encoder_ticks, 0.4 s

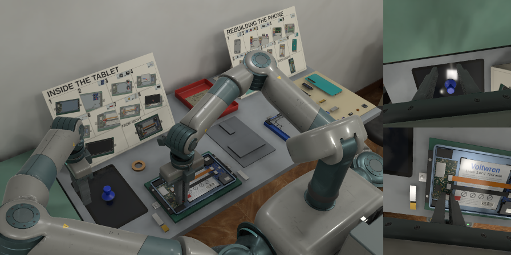R joints 108 0 -98 110 -76 77 -74, 422 117 31, 0 0 -100, 0 -100 0, 9. L joints 124 54 -123 103 -73 82 -48, 581 373 69, 0 0 -100, 100 0 0, 50. Torso joints 500. Camera -208 574 1022, 59 -46 -66, -59 -81 3
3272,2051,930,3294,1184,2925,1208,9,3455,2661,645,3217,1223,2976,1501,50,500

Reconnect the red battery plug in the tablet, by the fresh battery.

3271,2052,931,3292,1186,2926,1206,24,3455,2661,645,3217,1223,2976,1501,50,500
